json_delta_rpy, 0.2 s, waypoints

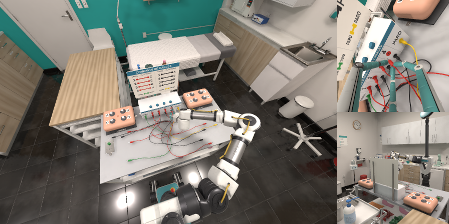R 679 -214 94, 76 3 -65, -65 -2 -76, 14, tips 0 -22 199, 8 5 200, -8 4 201. Base. Camera 145 -27 975, 53 -15 -84, -27 -96 0

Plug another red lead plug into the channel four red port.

{"arm": {"position": {"x": 8.2, "y": -13.0, "z": -12.7}, "rotation": {"roll": -0.1, "pitch": -0.3, "yaw": -0.4}, "grip": 0.00, "index": {"index_x": -8.7, "index_y": -0.8, "index_z": -2.9}, "middle": {"middle_x": 8.4, "middle_y": -0.9, "middle_z": -2.7}}}
